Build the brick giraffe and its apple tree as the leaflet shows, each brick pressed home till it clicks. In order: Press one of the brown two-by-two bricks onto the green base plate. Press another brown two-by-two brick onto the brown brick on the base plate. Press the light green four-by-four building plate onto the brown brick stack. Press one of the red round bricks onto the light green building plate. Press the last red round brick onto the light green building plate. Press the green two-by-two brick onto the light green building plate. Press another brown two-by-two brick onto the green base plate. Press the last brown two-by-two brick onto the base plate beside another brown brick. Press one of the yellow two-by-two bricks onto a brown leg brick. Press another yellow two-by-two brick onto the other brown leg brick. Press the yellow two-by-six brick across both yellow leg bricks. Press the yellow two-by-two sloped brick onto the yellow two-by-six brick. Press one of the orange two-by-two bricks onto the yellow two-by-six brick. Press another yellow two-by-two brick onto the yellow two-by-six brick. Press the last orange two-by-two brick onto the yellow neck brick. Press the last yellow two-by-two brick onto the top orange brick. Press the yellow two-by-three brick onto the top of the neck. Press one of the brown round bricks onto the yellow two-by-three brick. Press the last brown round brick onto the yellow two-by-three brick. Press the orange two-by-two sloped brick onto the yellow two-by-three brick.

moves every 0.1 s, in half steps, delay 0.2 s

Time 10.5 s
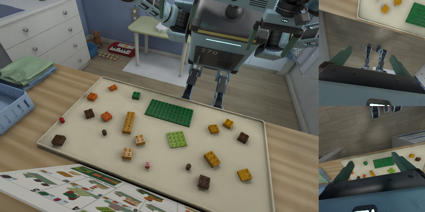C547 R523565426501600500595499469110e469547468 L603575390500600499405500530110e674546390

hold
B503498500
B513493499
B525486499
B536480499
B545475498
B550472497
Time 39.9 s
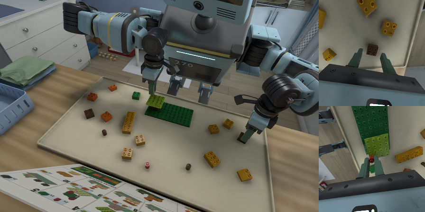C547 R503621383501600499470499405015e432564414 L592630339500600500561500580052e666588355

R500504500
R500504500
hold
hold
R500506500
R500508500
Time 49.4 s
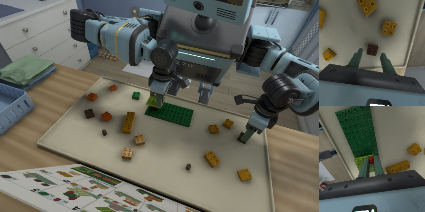C547 R511624368501600500470500405015e442565402 L592630339500600500561500580052e666588355

hold
R500506500
R500508500
hold
R500506500
hold
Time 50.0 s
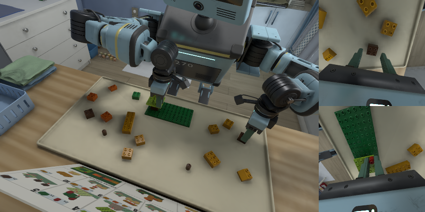C547 R511624368501600500470500405015e442566402 L592630339500600500561500580052e666588355

hold
R500504500
R500500500501500498512
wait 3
R500496500
R500480500
R497464503
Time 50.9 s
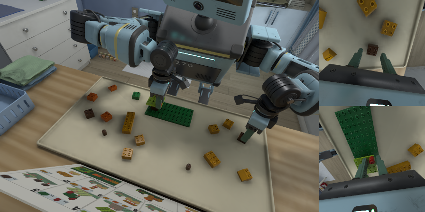C547 R511624368501600501470501405027e441566402 L592630339500600500561500580052e666588355

R480458517500498500500e484476526
R461462535499496502525
R449480549500494500500
R443502554500494500500
R440518554502494501500
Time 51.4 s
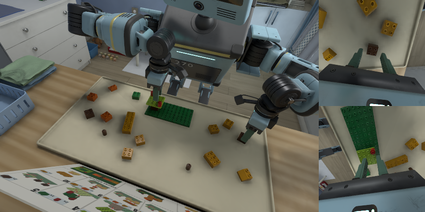C547 R505615373501600500472500404036e435562411 L592630339500600500561500580052e666588355

R443526554502492501500e451520563
R445534551500492500500
R452542546500494500500
R464548535502494501500
R474548522502492501500
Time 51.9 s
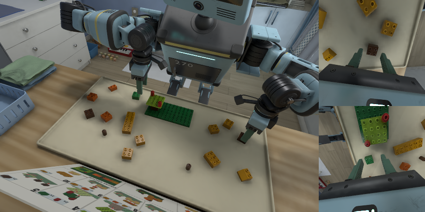C547 R490622387501600500478500402052e421570428 L592630339500600500561500580052e666588355

R485534511
R496518502500498500500
R500508500
hold
hold
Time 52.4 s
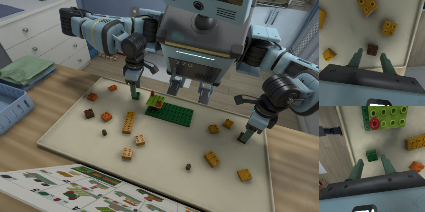C547 R485631392501600500482500402052e418575432 L592630339500600500561500580052e666588355

R501512498499496502494
R501526498
R501528498498496499500
R500522500498498499494e497506503
R500514500500500500500
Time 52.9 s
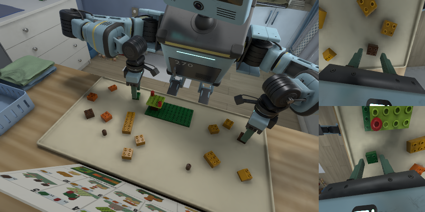C547 R485634392500600499485499401046e418577431 L592630339500600500561500580052e666588355

R500506500
R500502500
hold
R500500500500500500460
hold
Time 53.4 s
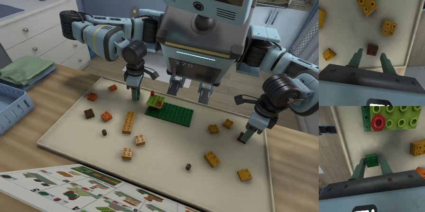C547 R485637392500600499485499401040e418577431 L592630339500600500561500580052e666588355

hold
hold
hold
R500492500
R500482500
R505464497500502500500
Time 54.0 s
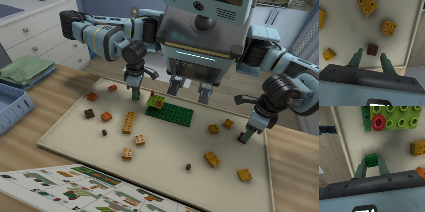C547 R485636392500600499485499401031e418577431 L592630339500600500561500580052e666588355

R512446492500504500500
R524434484500506500500
R535432477500508500500e529452465
R544438469502508501500
R550446461500508500500
